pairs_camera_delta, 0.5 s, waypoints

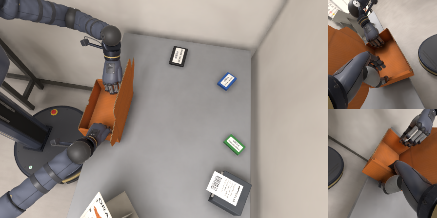R -269 121 941, -2 40 92, 22 -89 39, 4, tips 16 40 121, 21 59 124, 4 61 123, -12 62 120, -28 63 109. L -220 -99 960, -3 38 92, 8 -92 38, 26, tips 15 -25 124, 21 -66 125, 4 -66 125, -13 -67 122, -27 -69 109. Base. Camera 1732, 2 -41 -91

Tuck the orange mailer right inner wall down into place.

R: position x=+1 y=-1 z=+0 rotation rx=+0.0 ry=-0.1 rz=+0.0 grip=-4 thumb thumb_x=+1 thumb_y=+14 thumb_z=-5 index index_x=-1 index_y=-13 index_z=-4 middle middle_x=+0 middle_y=-8 middle_z=-2 ring ring_x=+0 ring_y=-1 ring_z=+1 little little_x=+0 little_y=-3 little_z=+0 | L: position x=+0 y=+2 z=+4 rotation rx=-0.3 ry=-0.1 rz=+0.2 grip=-2 thumb thumb_x=-1 thumb_y=-3 thumb_z=+0 index index_x=+0 index_y=+1 index_z=+0 middle middle_x=+0 middle_y=+0 middle_z=+0 ring ring_x=+0 ring_y=+0 ring_z=+0 little little_x=+0 little_y=+1 little_z=+0 | base forward=+0 left=+0 turn_left=+0.0
